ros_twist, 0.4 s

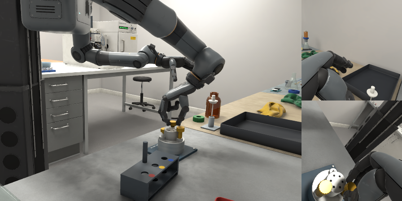R 453 -165 95, 1 -1 -100, -98 19 -1, 15, tips 17 32 123, 25 63 124, 6 64 124, -13 40 61. L 542 152 216, 43 -64 -64, -90 -29 -32, 96, tips 17 13 122, 29 -106 123, 6 -107 125, -18 -107 121. Base. Camera 342 -971 337, 4 98 -21, 100 -3 4

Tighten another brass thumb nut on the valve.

right_twist: {linear: {x: -0.004, y: 0.000, z: -0.003}, angular: {x: 0.02, y: 0.00, z: -2.08}}
right_gripper: {position: 0.000}
right_thumb: {thumb_x: -0.005, thumb_y: -0.022, thumb_z: 0.015}
right_index: {index_x: 0.000, index_y: 0.013, index_z: 0.005}
right_middle: {middle_x: 0.000, middle_y: 0.012, middle_z: 0.007}
right_ring: {ring_x: 0.000, ring_y: 0.003, ring_z: -0.006}
left_twist: {linear: {x: 0.000, y: 0.000, z: 0.000}, angular: {x: 0.00, y: 0.00, z: 0.00}}
left_gripper: {position: 0.096}
left_thumb: {thumb_x: 0.000, thumb_y: 0.000, thumb_z: 0.000}
left_index: {index_x: 0.000, index_y: 0.000, index_z: 0.000}
left_middle: {middle_x: 0.000, middle_y: 0.000, middle_z: 0.000}
left_ring: {ring_x: 0.000, ring_y: 0.000, ring_z: 0.000}
cmd_vel: {linear: {x: 0.000, y: 0.000}, angular: {z: 0.000}}
